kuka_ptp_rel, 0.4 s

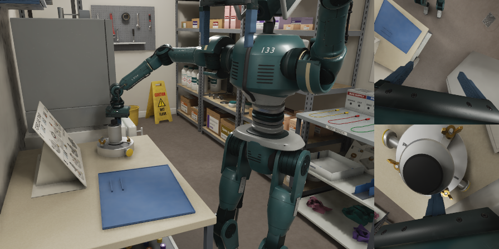R joints 76 92 -113 70 -75 55 -71, 270 -674 86, 1 -1 -100, 70 -72 1, 0. L joints 139 18 -128 55 -43 103 -153, 519 190 564, 0 0 -100, 0 100 0, 110. Torso joints 494. Base. Camera 1070 622 594, -67 -67 -31, -71 71 0

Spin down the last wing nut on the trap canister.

R: PTP_REL {A1 0.93, A2 -8.88, A3 -3.85, A4 -15.84, A5 9.88, A6 1.78, A7 -9.19}
R: GRIP(0.2)
L: PTP_REL {A1 0.20, A2 0.16, A3 0.01, A4 0.57, A5 0.02, A6 -0.22, A7 0.29}
SET_torso({t1 1.0})
